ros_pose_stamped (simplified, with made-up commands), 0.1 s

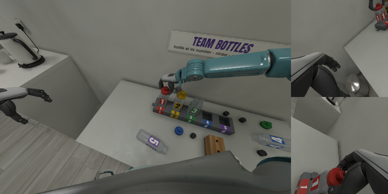R 493 -200 190, 0 -1 -100, 87 49 0, 44, tips 14 16 124, 21 75 125, 3 75 125. L 397 373 293, 0 0 -100, -90 43 0, 85, tips 15 3 124, 21 -97 125, 4 -97 125. Base. Camera 127 -13 622, 61 -11 -78, -18 -98 0
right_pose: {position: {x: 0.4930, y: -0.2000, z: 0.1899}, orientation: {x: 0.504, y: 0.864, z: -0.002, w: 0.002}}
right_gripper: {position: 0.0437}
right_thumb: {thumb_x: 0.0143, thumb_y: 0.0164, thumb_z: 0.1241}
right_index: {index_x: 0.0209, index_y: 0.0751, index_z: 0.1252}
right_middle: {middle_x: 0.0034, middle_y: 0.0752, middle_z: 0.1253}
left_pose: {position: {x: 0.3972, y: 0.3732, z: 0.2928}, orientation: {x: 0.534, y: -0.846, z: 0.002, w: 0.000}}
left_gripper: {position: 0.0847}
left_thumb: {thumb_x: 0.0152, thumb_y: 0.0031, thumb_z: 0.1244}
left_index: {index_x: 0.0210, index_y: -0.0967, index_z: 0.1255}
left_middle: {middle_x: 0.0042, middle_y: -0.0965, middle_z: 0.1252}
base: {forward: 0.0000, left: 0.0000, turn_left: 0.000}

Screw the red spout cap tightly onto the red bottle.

right_pose: {position: {x: 0.4941, y: -0.2001, z: 0.1890}, orientation: {x: 0.656, y: 0.755, z: -0.001, w: 0.001}}
right_gripper: {position: 0.0290}
right_thumb: {thumb_x: 0.0172, thumb_y: 0.0417, thumb_z: 0.1182}
right_index: {index_x: 0.0205, index_y: 0.0582, index_z: 0.1218}
right_middle: {middle_x: 0.0039, middle_y: 0.0649, middle_z: 0.1229}
left_pose: {position: {x: 0.3972, y: 0.3730, z: 0.2928}, orientation: {x: 0.534, y: -0.846, z: 0.002, w: 0.000}}
left_gripper: {position: 0.0845}
left_thumb: {thumb_x: 0.0155, thumb_y: 0.0028, thumb_z: 0.1248}
left_index: {index_x: 0.0210, index_y: -0.0968, index_z: 0.1255}
left_middle: {middle_x: 0.0042, middle_y: -0.0971, middle_z: 0.1252}
